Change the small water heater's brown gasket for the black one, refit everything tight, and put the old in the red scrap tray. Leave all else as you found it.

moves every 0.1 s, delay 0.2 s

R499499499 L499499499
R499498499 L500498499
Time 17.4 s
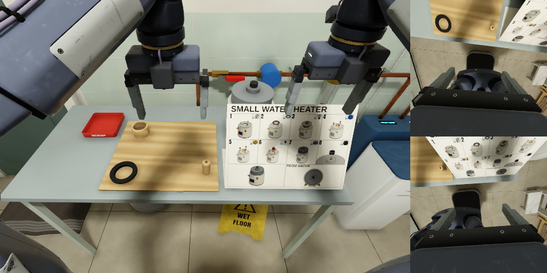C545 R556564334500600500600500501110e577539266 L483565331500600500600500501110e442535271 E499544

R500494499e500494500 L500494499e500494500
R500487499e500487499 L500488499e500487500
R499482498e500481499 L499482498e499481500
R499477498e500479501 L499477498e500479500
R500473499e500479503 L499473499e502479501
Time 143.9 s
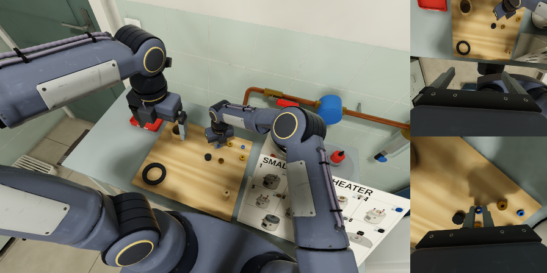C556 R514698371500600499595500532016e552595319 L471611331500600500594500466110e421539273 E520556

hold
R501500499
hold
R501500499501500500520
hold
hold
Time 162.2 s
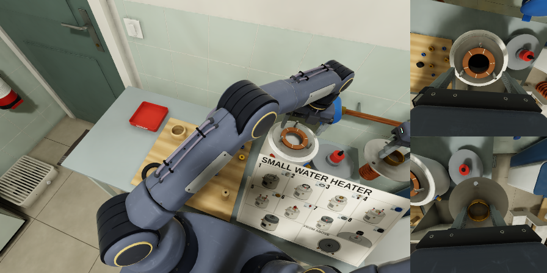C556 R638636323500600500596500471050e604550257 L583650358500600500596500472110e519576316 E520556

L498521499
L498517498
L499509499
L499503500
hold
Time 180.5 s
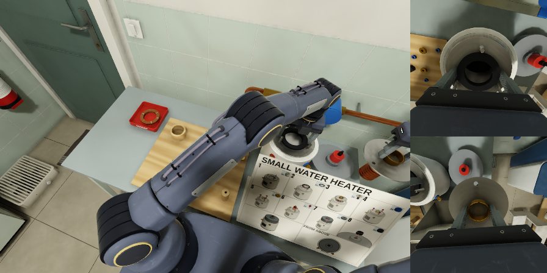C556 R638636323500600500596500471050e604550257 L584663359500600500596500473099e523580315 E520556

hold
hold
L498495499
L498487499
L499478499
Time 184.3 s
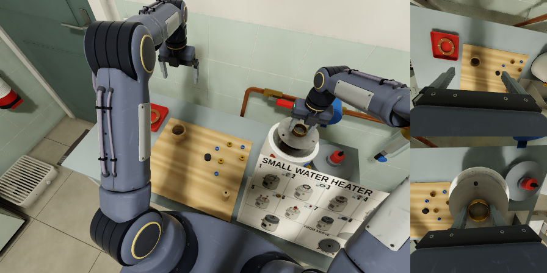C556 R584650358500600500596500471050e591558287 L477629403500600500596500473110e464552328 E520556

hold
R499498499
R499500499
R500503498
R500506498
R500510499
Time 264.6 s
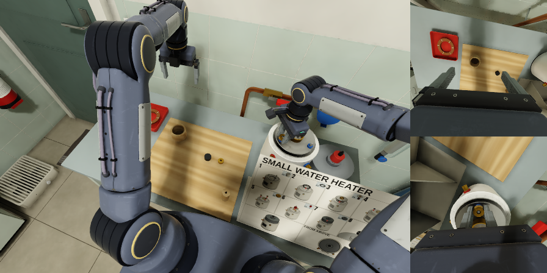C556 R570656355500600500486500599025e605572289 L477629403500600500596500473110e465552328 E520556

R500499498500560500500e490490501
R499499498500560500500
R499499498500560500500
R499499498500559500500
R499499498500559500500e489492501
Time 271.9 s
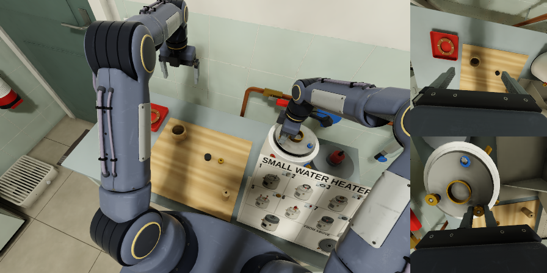C556 R570657355500600500438500422025e577553290 L477629404500600500596500473110e465552328 E520556

hold
R499499498
hold
R499499498500500500514
R499499498500500500512
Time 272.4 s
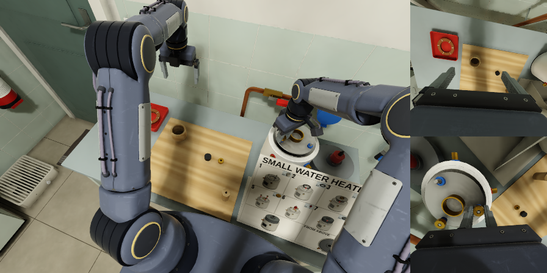C556 R570657355500600500412500453024e574552290 L477629404500600500596500473110e465552328 E520556

hold
hold
hold
hold
R500500500500497500500
R500500499500478500500
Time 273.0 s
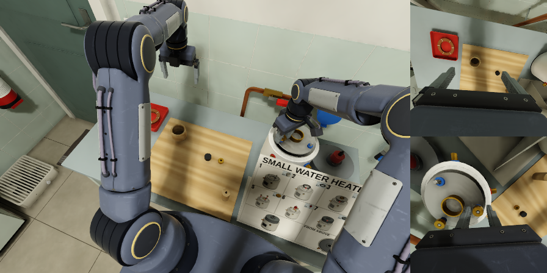C556 R570657354500600500412500453036e574552290 L477629404500600500596500473110e465552328 E520556

R500500499500458500500
R501499499500449500500
R500499499500449501500e519507500
R500499499500448501500
R501500499500448500500
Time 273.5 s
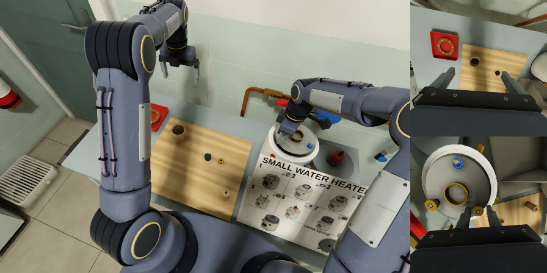C556 R570657355500600500454500411036e578553290 L477629404500600500596500473110e465552328 E520556

R500500499500449500500
R500499498500452500475
R500499498500470500500
R500499499
R500499499500499500500
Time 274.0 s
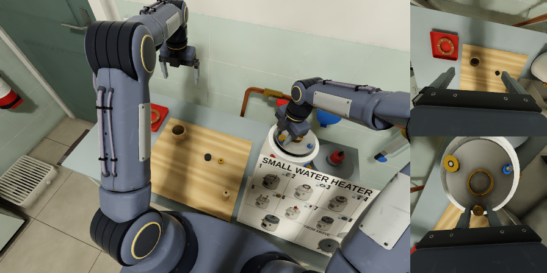C556 R570657354500600500543500410036e586557290 L477629404500600500596500473110e465552328 E520556

R500499499
hold
R500499499500503500500
R500499499500516500500e499501501
R500499499500527500500
R500499499500520500500
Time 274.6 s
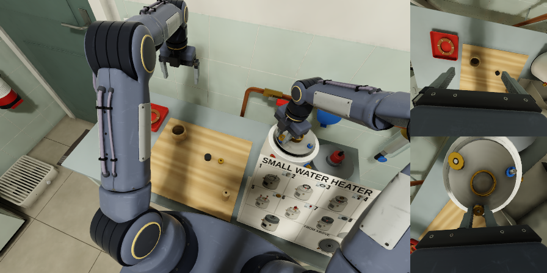C556 R570657355500600500545500411024e587557290 L477629404500600500596500473110e465552328 E520556

hold
hold
hold
hold
R501499498
hold
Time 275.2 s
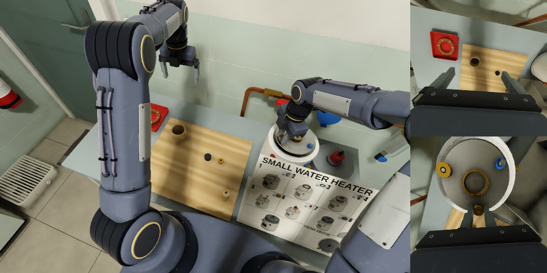C556 R570657355500600500521500402023e585556290 L477629404500600500596500473110e465552328 E520556

hold
R501499498500501500515
R501499498500501500513
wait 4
R499494499
R499485499
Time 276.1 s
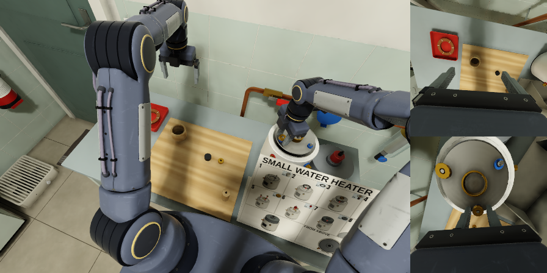C556 R570657354500600500521500402036e585556290 L477629404500600500596500473110e465552328 E520556

R496478499501495500500
R490476499500487500500
R478482499500478500500
R464491499500470500500
R453501498500465500500
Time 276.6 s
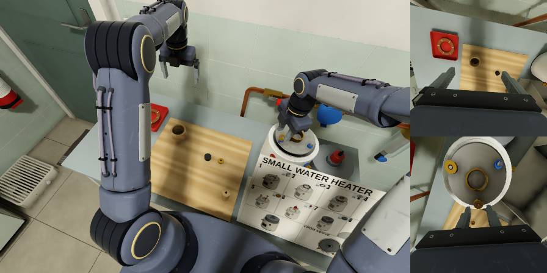C556 R568649354500600500529500404036e585553287 L477629404500600500596500473110e465552328 E520556

R451511498500463500500
R453519498500463500500e489515522
R457527499500463500500e489520525
R461533499500463500500e488523526
R464536499500463500500e487526525
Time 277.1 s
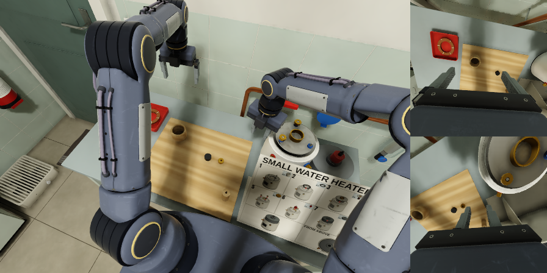C556 R545651354500600500581500441036e579557293 L477629404500600500596500473110e465552328 E520556

R466538498501463500500
R468540498501463501500
R471542498500463501500
R475544499500463500500
R482539499501470500500
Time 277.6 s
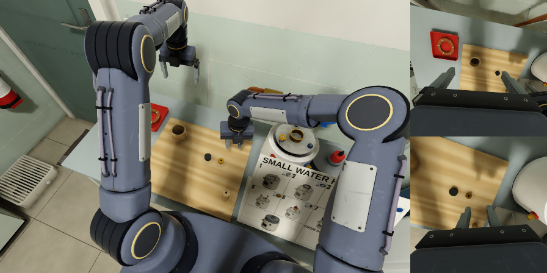C556 R525671354500600500600500508036e571570307 L477629404500600500596500473110e465552328 E520556

R491532498501481500500
R498520499500491500500
R500508499500497501500
R501501499
hold
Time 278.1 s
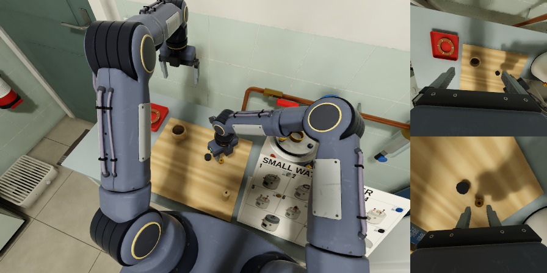C556 R517691354501600499585500553036e565585315 L477629403500600500596500473110e465552328 E520556

hold
R501509500e500510504
R501519500e499516506
R501522499e497517506
R501519499e497515505
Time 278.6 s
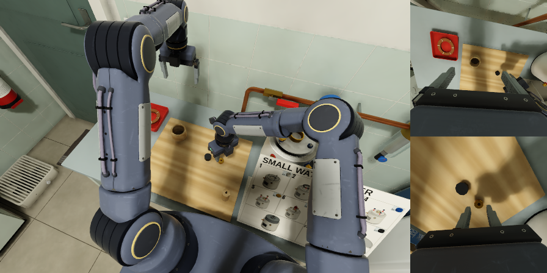C556 R517693354500600500585500553036e566586316 L477629404500600500596500473110e465552328 E520556

R500511499
hold
R501500499
R501500499500500500475
hold
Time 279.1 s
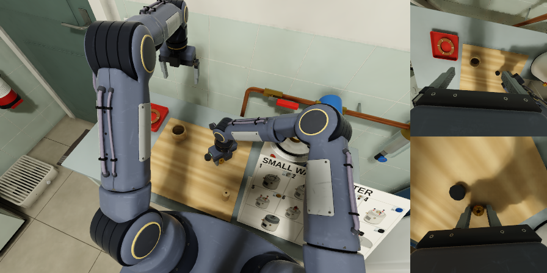C556 R517701354500600500585500553036e564592318 L477629404500600500596500473110e465552328 E520556

R500499499
hold
hold
hold
hold
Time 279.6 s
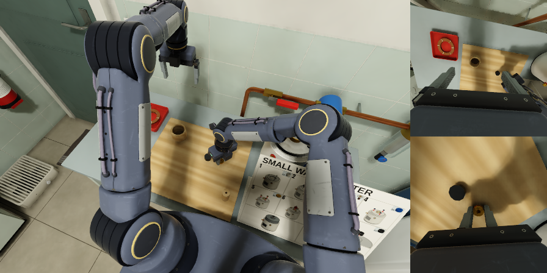C556 R517701354500600500585500553023e564592318 L477629404500600500596500473110e465552328 E520556

hold
R500495499
R501489499500498500500
R501475499500491500500
R503461499500482500500
R507453498500477500500
R514449499500474500500
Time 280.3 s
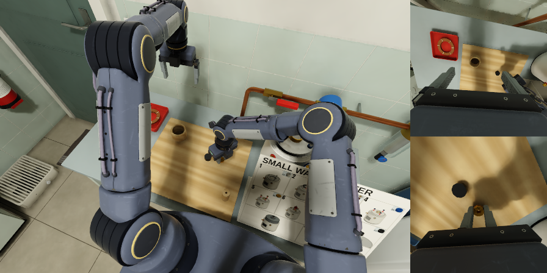C556 R517696354500600500581500558023e566589316 L477629403500600500596500473110e465552328 E520556

R521451499500473500500e527479484
R528454500500473500500e531483483
R534459500500473500500e532486481
R539462500500473500500e531487480
R542466499500473499500e530489479
